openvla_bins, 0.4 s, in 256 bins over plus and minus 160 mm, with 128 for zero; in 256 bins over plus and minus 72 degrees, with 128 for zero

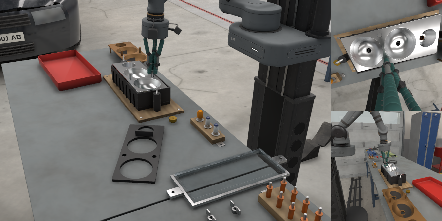R -51 -158 1449, -6 88 46, -81 -31 49, 11. Base. Camera 667, 0 -88 -48

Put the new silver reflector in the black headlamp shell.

129 129 130 129 130 125 0 128 128 128
